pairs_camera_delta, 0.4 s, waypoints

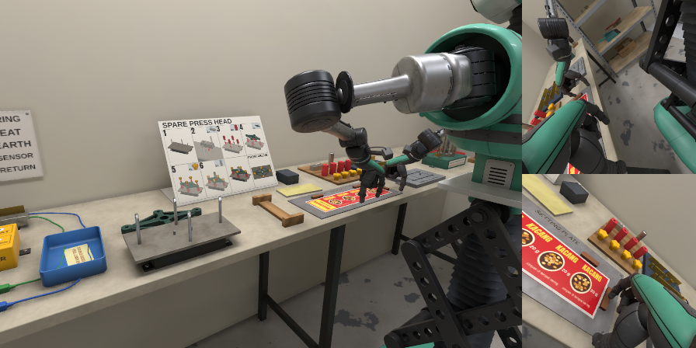R 512 42 1194, -1 95 31, -56 -26 78, 40, tips 15 9 124, 15 85 125, 6 43 74, -10 40 66, -21 39 60. L 346 70 968, -3 95 31, -81 16 -56, 42, tips 15 -7 125, 15 -86 125, 7 -44 74, -10 -40 66, -22 -39 60. Base. Camera 424, 3 -95 -31

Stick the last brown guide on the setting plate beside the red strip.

R: position x=+0 y=+5 z=+2 grip=-1 thumb thumb_x=+0 thumb_y=+0 thumb_z=+0 index index_x=+0 index_y=+0 index_z=+0 middle middle_x=+0 middle_y=+0 middle_z=+0 ring ring_x=+0 ring_y=+0 ring_z=+0 little little_x=+0 little_y=+0 little_z=+0 | L: position x=+0 y=+0 z=+0 thumb thumb_x=+0 thumb_y=+0 thumb_z=+0 index index_x=+0 index_y=+0 index_z=+0 middle middle_x=+0 middle_y=+0 middle_z=+0 ring ring_x=+0 ring_y=+0 ring_z=+0 little little_x=+0 little_y=+0 little_z=+0 | base forward=+0 left=+0 turn_left=+0.0
